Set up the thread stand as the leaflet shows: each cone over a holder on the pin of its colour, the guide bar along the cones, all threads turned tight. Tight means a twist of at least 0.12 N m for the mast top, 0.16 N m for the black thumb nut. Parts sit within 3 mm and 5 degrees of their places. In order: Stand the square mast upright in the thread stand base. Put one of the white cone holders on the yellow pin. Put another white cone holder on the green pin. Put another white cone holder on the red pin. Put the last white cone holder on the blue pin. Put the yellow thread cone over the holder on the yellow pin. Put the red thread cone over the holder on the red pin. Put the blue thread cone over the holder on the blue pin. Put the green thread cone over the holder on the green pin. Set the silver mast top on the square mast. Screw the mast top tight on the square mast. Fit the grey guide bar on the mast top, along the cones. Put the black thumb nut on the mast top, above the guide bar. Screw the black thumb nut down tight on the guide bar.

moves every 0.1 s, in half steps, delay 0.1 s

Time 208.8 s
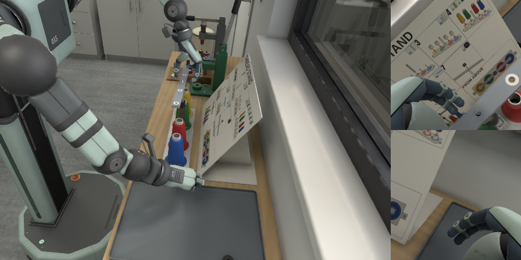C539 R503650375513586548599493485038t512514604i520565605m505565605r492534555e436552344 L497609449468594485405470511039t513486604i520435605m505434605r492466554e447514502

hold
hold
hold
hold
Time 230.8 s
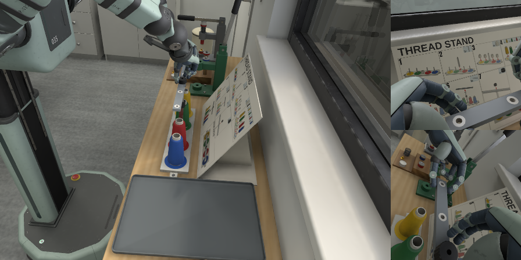C539 R496608444485598508551501586033t512517605i520563605m505563605r492533555e443519382 L497612478495571429400500507021t512478604i520443605m506443605r492466555e436537557

R498500500500406500500t500505500i500494500m500490500
R496498500500436500500t500499500i500494500m500495500
R494498500500488500500t500505498i499498499m500498499
R494500498500538500500t501515496i499495499m500497498r500500498
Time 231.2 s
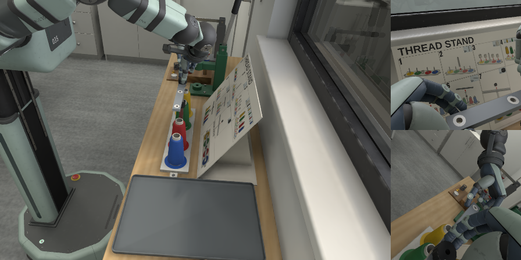C539 R496608444483598499494500600023t512520605i520555606m505556606r492533555e451529388 L497612478495571429400500507021t512478604i520443605m506443605r492466555e436537557

R494498494500580500500t502524492i499493497m500493496
R494498494500604502500i499491497m500491496r500500497
R494498496500614502500i499489497m499490496
R496498498498616500500m499489496r500500498e468458505
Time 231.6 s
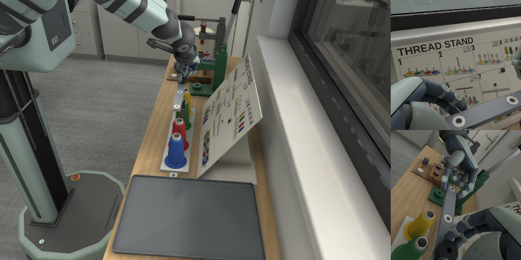C539 R495608443484598509553501585020t512524604i520556605m505557605r492534553e445521382 L497611478495571429400500507021t512478604i520443605m506443605r492466555e436537557

R496500500498614500500i498489497r500500498
R494500500498610500500r500500498
R494500500498608500500
R494502500498606500500t503518495i498490497m500490497r500500498
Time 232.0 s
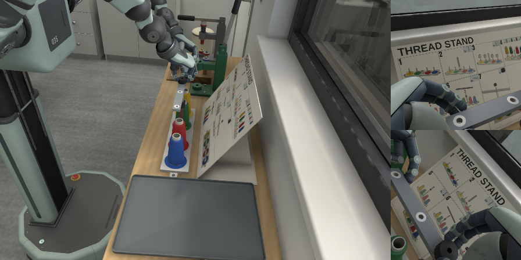C539 R495607443496599517599501517019t512524604i520556606m504557605r492534551e439512389 L497612478495571429400500507021t512478604i520443605m506443605r492466555e436537557

R494502500500594500500t501508498i499495499m500496499r500500499
R496500498500574500500t500499500i501500500m500501500r500500501
R496502498500546500500i500501500
Ri500501500m500501500
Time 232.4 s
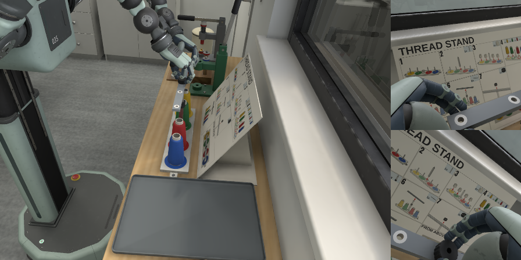C539 R495607444507598516590500456022t512522604i521557606m504558605r492533550e437511410 L497612478495571429400500507021t512478604i520443605m506443605r492466555e436537557

R496500498t500500499i500501500m500501500
Rt500498500i500502500m500502500
Rt500494500i500506500m500506500r500500501
Rt500492501i499508500m500506500r500500502
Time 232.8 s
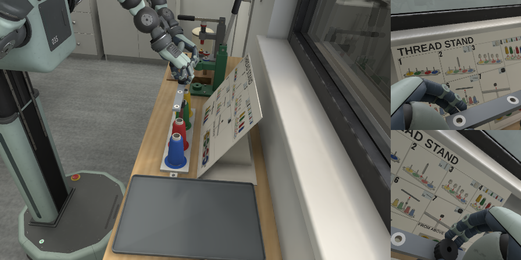C539 R495608443508598515588500453025t512521604i521559606m504560605r492534551e437512413 L497612478495571429400500507021t512478604i520443605m506443605r492466555e436537557

Rt500494501i499505500m501504500r500500503
Ri499501499m501501500r500500503
R498498498500484500500
R500498498500460500500t501500500m500499500
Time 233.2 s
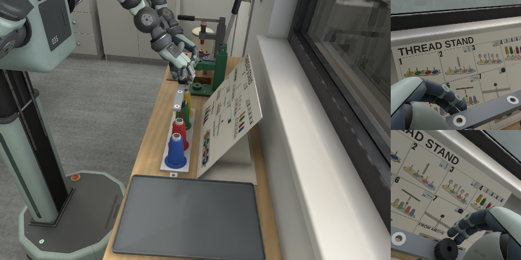C539 R495608444508599515589500454037t512515605i520564605m505565605r492533554e437512413 L497612478495571429400500507021t512478604i520443605m506443605r492466555e436537557

R500498494500432500500r500500501
R500498494500410500500
R500498496502396498500
R502498498502392498500
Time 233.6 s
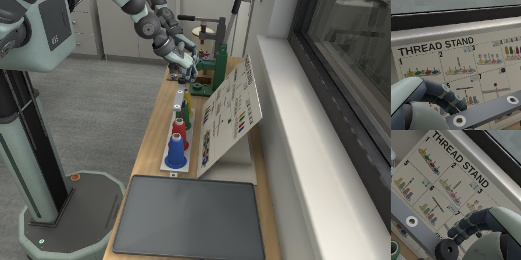C539 R495608443498599516600501507036t513515605i519564605m505564605r492533555e438511398 L497612478495571429400500507021t512478604i520443605m506443605r492466555e436537557

R502498500502388500500
R502496502502384500500
R500498500502382498500t500504500i500498501m500497500
R500498500502382498500t500507500i500494501m500493500
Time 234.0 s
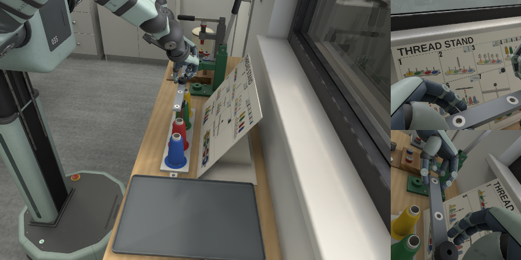C539 R496608444485598510561501579036t513515605i519564605m505564605r492533555e442518382 L497612478495571429400500507021t512478604i520443605m506443605r492466555e436537557

R500500500500394498500t500510500i500491500m500490500
R498500500500416500500t500505500i500494500m500495500
R494498500500456500500t500505500i500494500m500495500
R494498498500508500500t500505498i500497499m500498499
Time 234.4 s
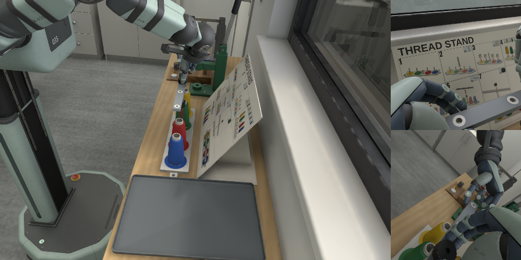C539 R496608444483598499496500600023t513521605i520558606m505557606r492533555e450529387 L497612478495571429400500507021t512478604i520443605m506443605r492466555e436537557

R494498496500556500500t501513496i500494498m500495498r500501498
R494498496500592500500t502521493i499491497m500492496r500500497e467458459
R494498496500610500500t502522493i499490497m500490496
R494498496500616502500i498489497r500500498
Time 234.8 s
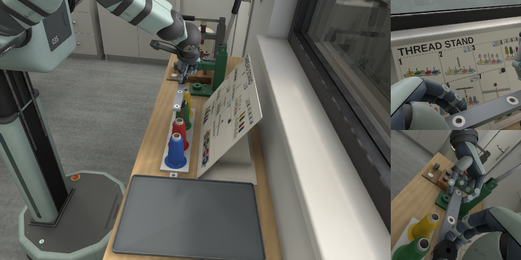C539 R496608443484598507542501591020t512523604i520556605m505556605r492534553e446523383 L497612478495571429400500507021t512478604i520443605m506443605r492466555e436537557

R494500498500616502500m499489496r500500498
R492500500498614500500r500500498
R492500500498610500500r500500498
R492500500498608500500
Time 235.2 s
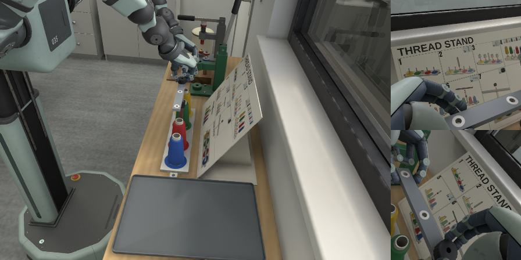C539 R496608443494599516596501528020t512523604i520556605m504556605r492534551e440514386 L497612478495571429400500507021t512478604i520443605m506443605r492466555e436537557

R494500500500604500500t502514496i499492498m500492497r500500499
R494502500500586500500t501504499i500498499m500498499r500500501
R494500500498558500500t500499500i500501500m500501500
R496500498498508500500
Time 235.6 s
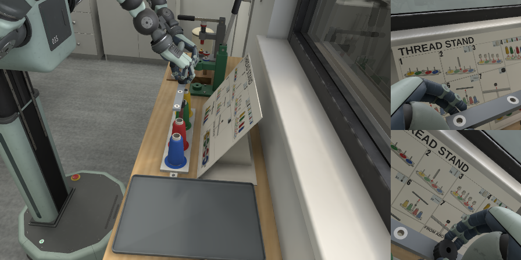C539 R495607444506599516593500462021t513523604i520557605m504557605r492534550e437511408 L497612478495571429400500507021t512478604i520443605m506443605r492466555e436537557

R498500498500460500500t500499500m500501500
R498500496502424500500t500499500i500501500
R500500496502402500500t500497500i500503500m500503500
R500498498502394500500t500493500i500507500m500507500r500500501
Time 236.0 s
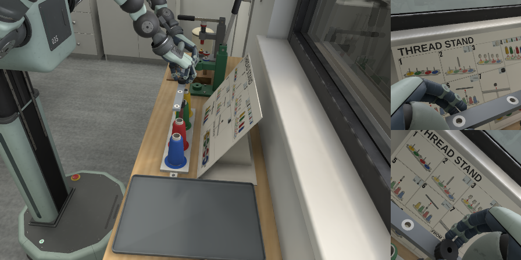C539 R495608443500599517600501496025t512521604i520559606m504559605r492534551e437510402 L497612478495571429400500507021t512478604i520443605m506443605r492466555e436537556

R502496500500390498500m501508500r500500503
R502496500500386498500i500503500m501504500r500500503
R502498502502384498500t500502500i500498500m501498500r500500503
R502498502502382498500t500507500i500493500m500493500
